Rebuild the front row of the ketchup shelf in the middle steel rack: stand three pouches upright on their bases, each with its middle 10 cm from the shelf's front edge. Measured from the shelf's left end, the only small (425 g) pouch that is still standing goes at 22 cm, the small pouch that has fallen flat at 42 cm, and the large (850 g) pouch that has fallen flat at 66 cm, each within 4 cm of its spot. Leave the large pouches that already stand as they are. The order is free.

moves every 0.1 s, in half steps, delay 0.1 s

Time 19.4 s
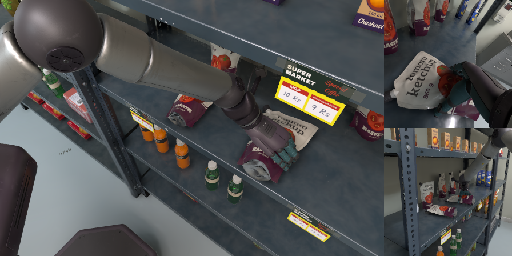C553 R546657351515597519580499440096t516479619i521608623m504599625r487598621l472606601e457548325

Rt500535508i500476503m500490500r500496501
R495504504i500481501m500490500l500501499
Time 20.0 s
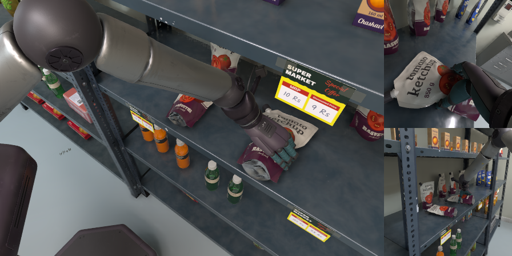C553 R546657351515597519580499440082t515496625i520593626m504594625r487598622l472605601e457548325

hold
Rt501525502r500496500
hold
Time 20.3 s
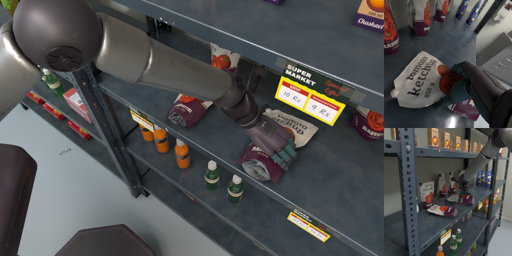C553 R546657351515597519580499440078t515498626i520591626m504592625r488596621l472606601e457548325

R496502501
R496498501i501484500m500491500r500496500
R497488503504502500500t501524502
R496472506509506496500r500496500
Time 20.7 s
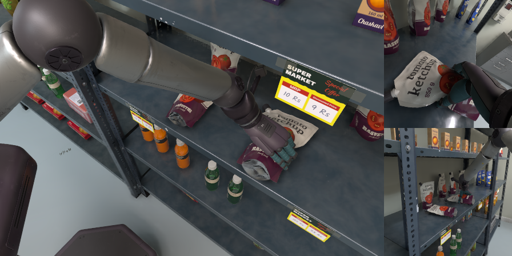C553 R546657351515597519580499440077t515498626i520590626m504591625r488595621l472606601e457548325

R495458510516512492500t501525501m500492499r500496500
R497450514521520483500m500492499
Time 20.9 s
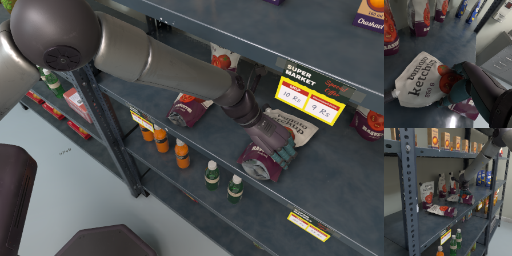C553 R546655352516596521579501439074t514501626i520589626m504590625r488594621l472606601e456546324

R499446515527524476500i500486499r500496500
R501448513530526473500t502521500i500486499m500493500r500496500
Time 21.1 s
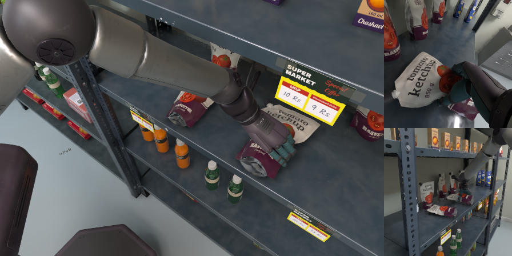C553 R546652354522594526575501434069t514504627i520588626m504588625r488593621l472606601e453543326

R502454512530524473500t502521500i500486499m500493500
R506458510530524471500t502521499i500486499m500493500r500496500
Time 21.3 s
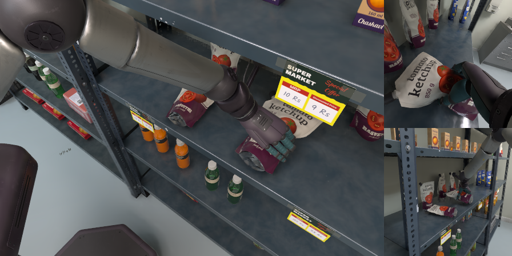C553 R546648355531589533570501429067t513505626i520586626m504587625r488592621l472606601e451541329

R510462509531522469500t502521499m500493499
R513464506530520467500i501486499m500493499r500496500
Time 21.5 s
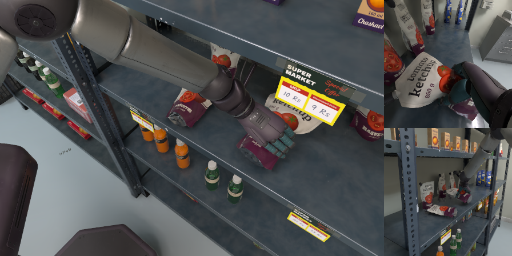C553 R548644356541583538565502424065t513506626i520585625m504586625r488592621l472606601e449540333

R513466501531518464500t503521499i501485499m500492500
R513468495529514463500r500496500
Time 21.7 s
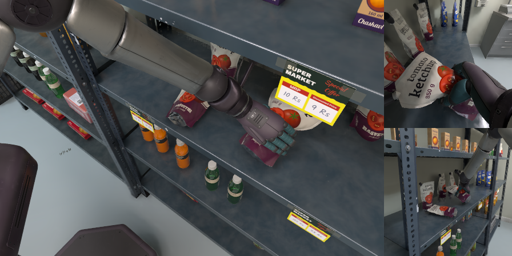C553 R549642358551575542561503421063t512507626i520585625m504585625r488591621l472606601e448539335

R512472491530508462500t504521499e518512474
R511476489530502461500t504521498i500486499m501493499r499496500e529518454
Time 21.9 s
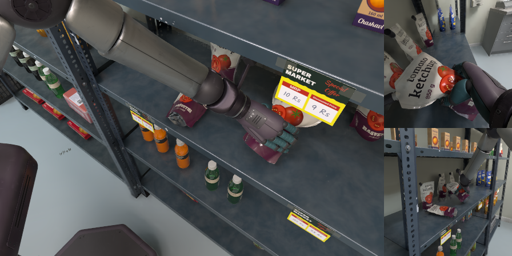C553 R551639357560566545558503419061t512507626i520583625m504584625r488590621l472606601e448540334

R509480486529498459500
R506484483527494459500t504521498i501485498m500492499
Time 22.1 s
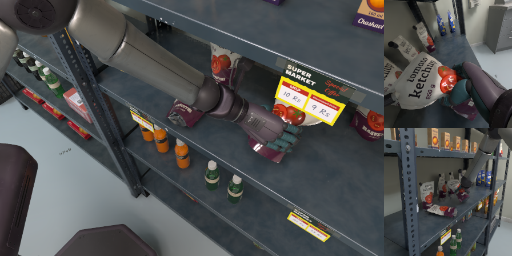C553 R552637357567555550558503419060t511508626i520583625m504583625r488590621l472606601e451542330

R505486481527492459500t505522498i501484498m500492499r500496500
R503490480527490459500m500491499
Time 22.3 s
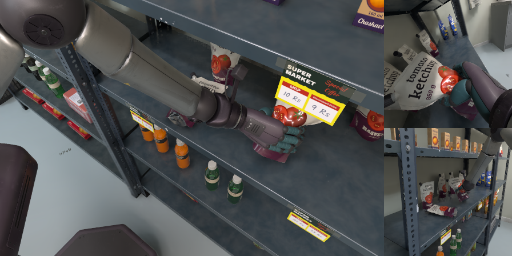C553 R553636355572542555560502420058t510509625i520582625m504583625r488589621l472606601e454545326

R502490478527488459500t506523497i501485498m500491499
R501494474527486459500i501485498r500496500
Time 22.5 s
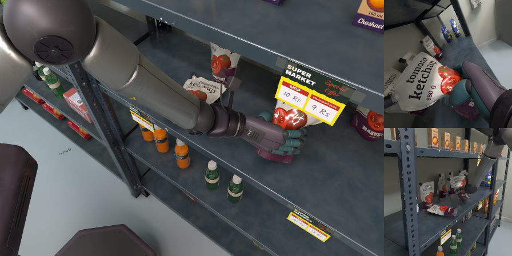C553 R554635354575529560562501422056t510509625i520580625m504581625r488588622l472606601e458549322

R500494472528484461500t506523497i501484498m501491499
R502498471529484463500t505520498i501486498m501491499l500501500
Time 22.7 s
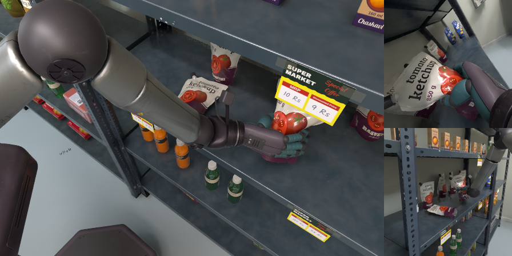C553 R554634352575516564565500424054t510510625i520579625m503580625r488587622l472606601e461554318

R502498471529482463500t505513499i500489499m500492499r499498500
R503504469529482465500t505509500i500492500m500494500
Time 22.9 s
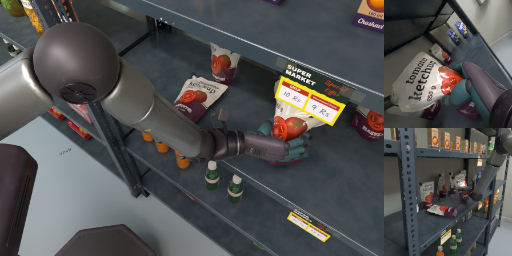C553 R555634350573502569569499427054t510510624i520578625m504579625r488587622l472607601e463560315

R503508469528482468500t505507500i500493500m500495500r499499500l500499501
R502520471525484471500t506507501i501494500m500496500l500498501
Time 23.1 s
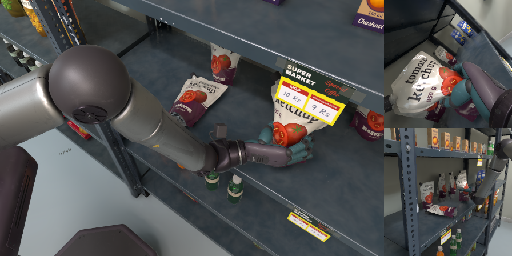C553 R555634348569492572572498430058t510506624i520579625m504579625r488587622l472607601e465563314

R500524478521488477500t506510501i501493499
R499520487514492486500t506516501i501491499m501494499l500499501
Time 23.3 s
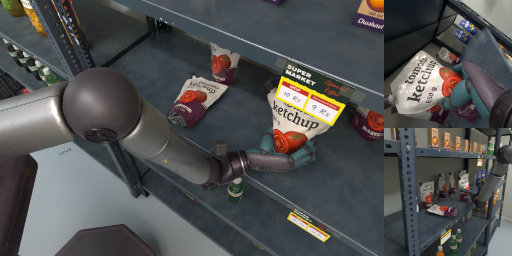C553 R555635345563478574575496434064t509500624i520580626m503580626r487587622l472604602e468574310

Rt506524500i501487498m501492498r500498500l499498501
Rt505534498i500483498m500490498r500497500
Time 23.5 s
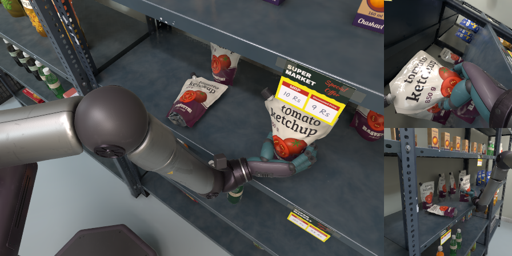C553 R555637344561472575577495436064t512500624i520579625m504579626r487587622l472603603e468577310

Rl500501499
Rt503525498i500487498l500504498
